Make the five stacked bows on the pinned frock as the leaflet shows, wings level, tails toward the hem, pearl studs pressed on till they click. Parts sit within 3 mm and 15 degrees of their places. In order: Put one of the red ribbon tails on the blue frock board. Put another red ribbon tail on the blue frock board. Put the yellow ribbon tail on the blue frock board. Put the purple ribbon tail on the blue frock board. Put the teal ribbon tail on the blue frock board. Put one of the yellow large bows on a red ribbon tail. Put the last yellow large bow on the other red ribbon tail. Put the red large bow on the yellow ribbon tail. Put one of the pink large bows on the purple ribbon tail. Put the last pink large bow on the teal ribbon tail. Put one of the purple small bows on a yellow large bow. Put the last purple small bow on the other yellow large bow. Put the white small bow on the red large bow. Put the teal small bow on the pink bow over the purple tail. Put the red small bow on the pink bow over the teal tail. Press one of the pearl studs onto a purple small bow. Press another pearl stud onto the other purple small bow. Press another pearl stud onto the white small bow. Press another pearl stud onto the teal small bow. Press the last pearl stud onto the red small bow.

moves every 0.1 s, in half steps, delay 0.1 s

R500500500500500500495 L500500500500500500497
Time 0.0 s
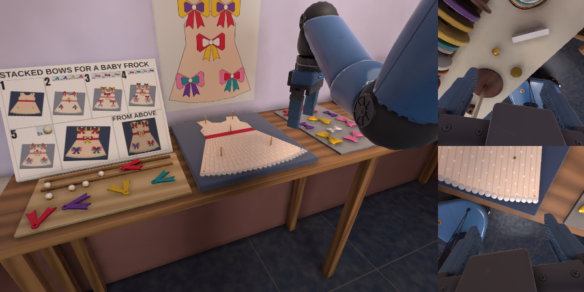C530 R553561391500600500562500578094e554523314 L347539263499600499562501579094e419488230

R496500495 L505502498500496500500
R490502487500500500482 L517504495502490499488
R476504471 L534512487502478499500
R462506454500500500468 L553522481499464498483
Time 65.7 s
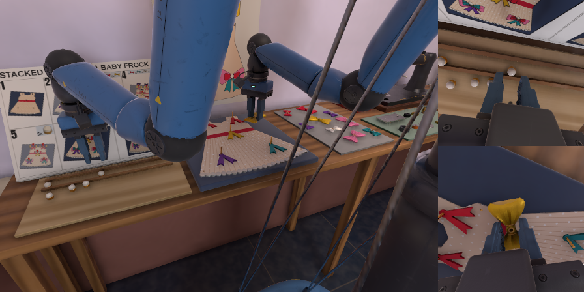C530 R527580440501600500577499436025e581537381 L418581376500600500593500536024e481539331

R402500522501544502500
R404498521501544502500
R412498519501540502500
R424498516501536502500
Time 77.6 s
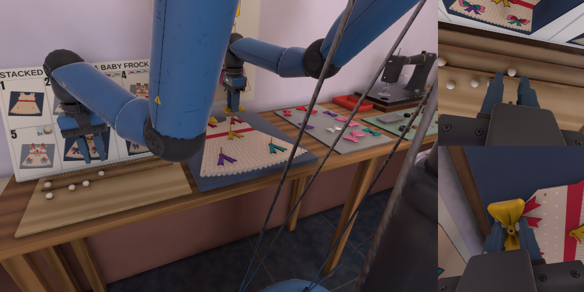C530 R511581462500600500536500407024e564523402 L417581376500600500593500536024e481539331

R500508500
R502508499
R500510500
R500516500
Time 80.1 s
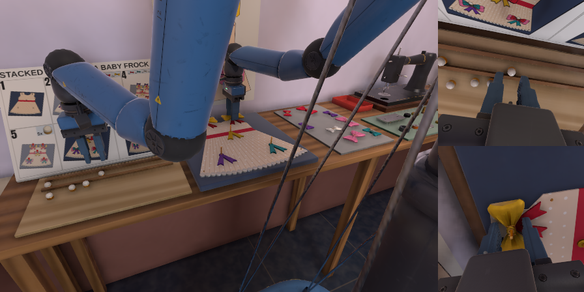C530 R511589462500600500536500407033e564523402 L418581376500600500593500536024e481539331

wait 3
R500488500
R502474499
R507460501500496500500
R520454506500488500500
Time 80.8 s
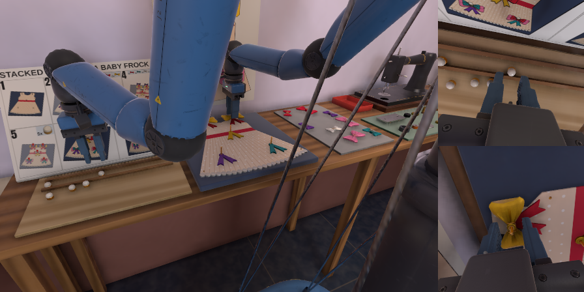C530 R511586462500600500536500407033e564523402 L418581376500600500593500536024e481539331

R547468516500470500500
R574490524500452500504
R588500531500444500500
R593500533499442498500
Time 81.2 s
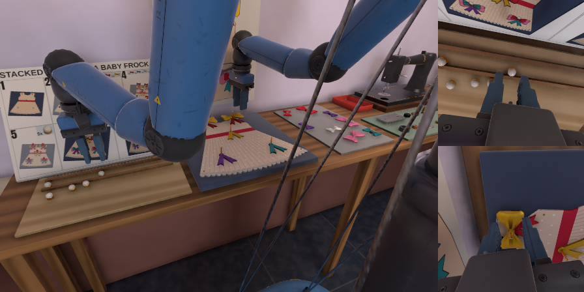C530 R521579465499600500556501417033e569526401 L417581376500600500593500536024e481539331

R593500533499440498500
R593500531500440500500
R593500531500440500500
R593500531501438497500
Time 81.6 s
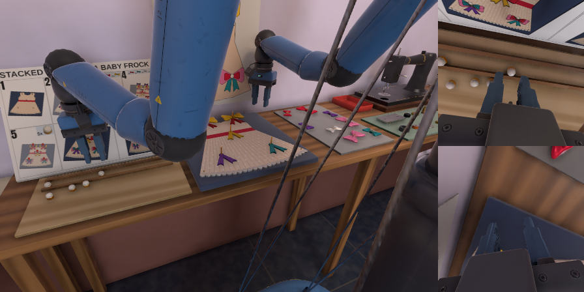C530 R542579473499600500587501450037e578529402 L418581376500600500593500536024e481539331

R592500534501436497500
R589500533500436500503
R591502532500440500500
R591504532500446500500
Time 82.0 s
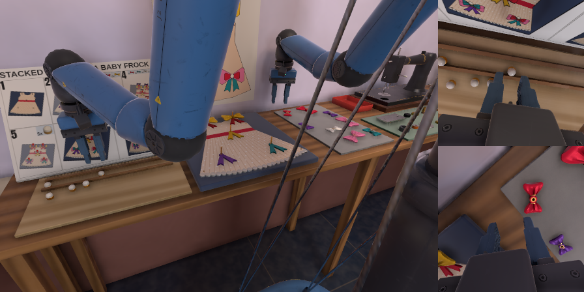C530 R562579480500600500600500496037e586529404 L418581376500600500593500536024e481539331

R591504532502444499500
R591504532501442497496
R582506527499448498500
R567504523500456500500
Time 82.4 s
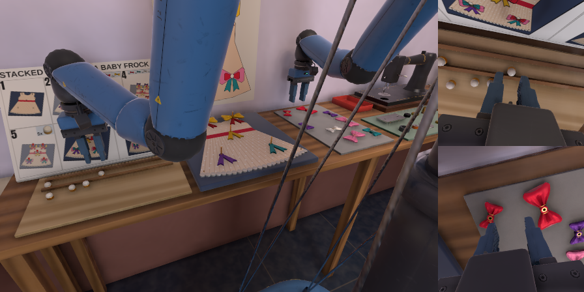C530 R583581487500600500592500539040e593528408 L418581376500600500593500536024e481539331

R547502516502470499506
R526500508502482499500
R511498504
R503498501500498500500
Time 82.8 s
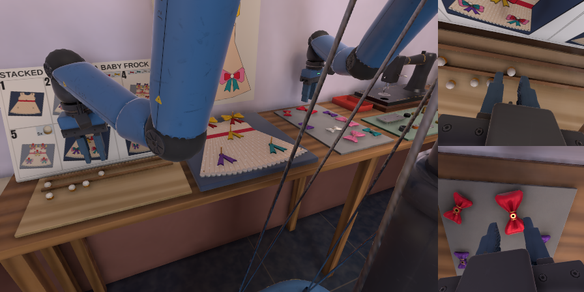C530 R594581491500600500580500560036e597526411 L418581376500600500593500536024e481539331

hold
R500500500
hold
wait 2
R502512499
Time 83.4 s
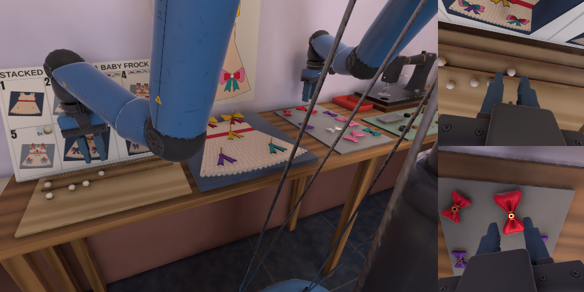C530 R594581491500600500579500561036e598526411 L418581376500600500593500536024e481539331

R502526499
R501538497
R502544499
R502538499
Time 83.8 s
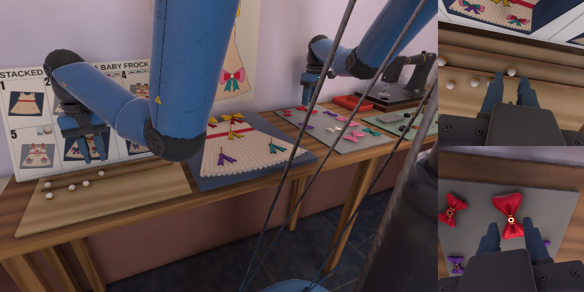C530 R594587491500600500579500561036e598526411 L418581376500600500593500536024e481539331

R500528500
R500514500
hold
hold
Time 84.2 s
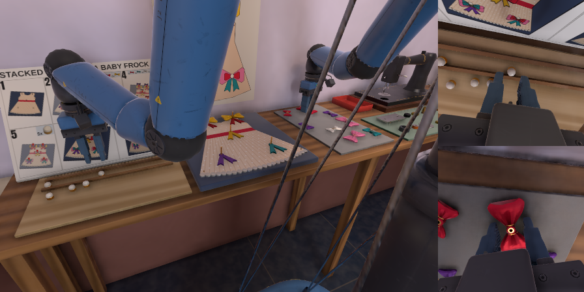C530 R595593491500600500579500561036e598526411 L418581376500600500593500536024e481539331

R499500498500500500464
hold
hold
hold
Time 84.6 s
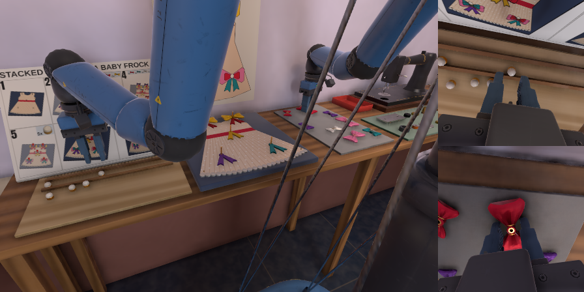C530 R594593491500600500579500561025e598526411 L418581376500600500593500536024e481539331

hold
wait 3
R500486500
R500470500
R494450496
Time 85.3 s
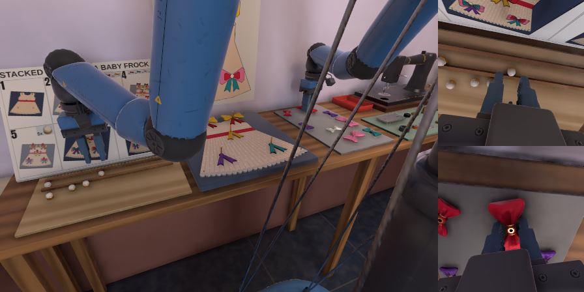C530 R594591491500600500579500561025e598526411 L418581376500600500593500536024e481539331

R484436488499504498500
R463452471499524498500
R441478456500548500500
R425494446500558500500
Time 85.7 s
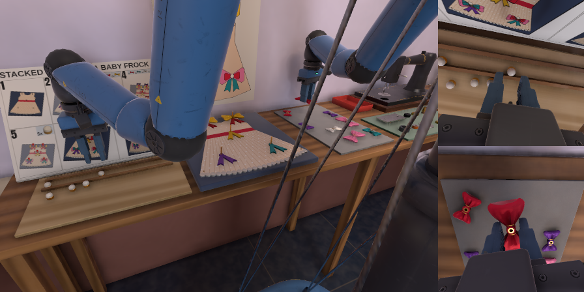C530 R589580486501600500587499550025e596528408 L418581376500600500593500536024e481539331

R418498438498560501500
R415500437498560501500
R416500439499560503500
R416500439499560503500
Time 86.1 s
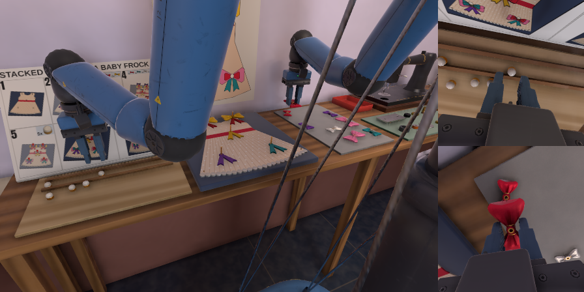C530 R570580473501600500600499506025e591533398 L417581376500600500593500536024e481539331

R415500437500560500500
R415498437500562500500
R415498437499564503500
R416498439499562503500
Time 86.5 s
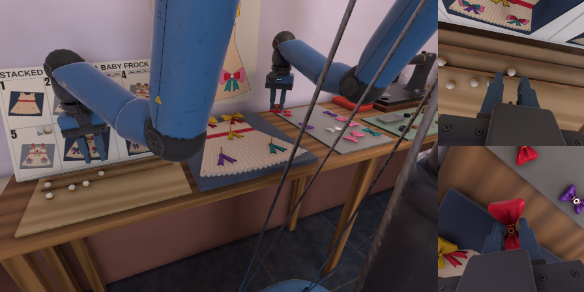C530 R551579459501600501591500460025e586536389 L418581376500600500593500536024e481539331

R416500439498558501500
R416500439500556500500
R417498441500558500500
R423498445499554503500
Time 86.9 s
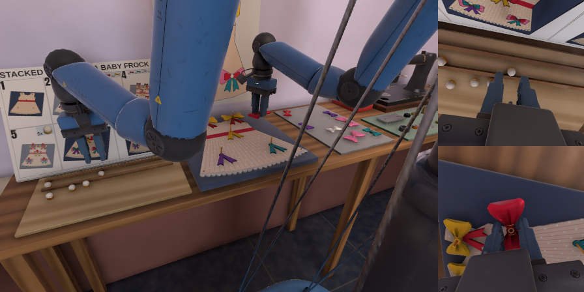C530 R530579444501600500560500420025e580536384 L418581376500600500593500536024e481539331

R433498453499546503500
R455500468500534500500
R474500481500520500500
R487500490
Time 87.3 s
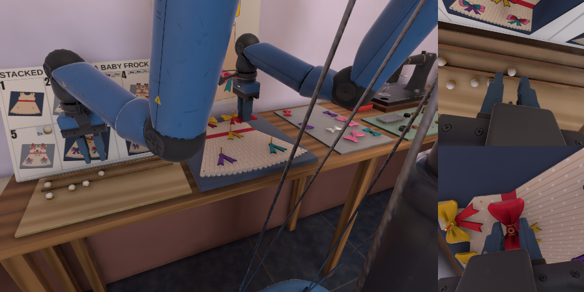C530 R520579436501600500538500408025e577536383 L417581376500600500593500536024e481539331

R497498497501502502500
hold
hold
R492502497
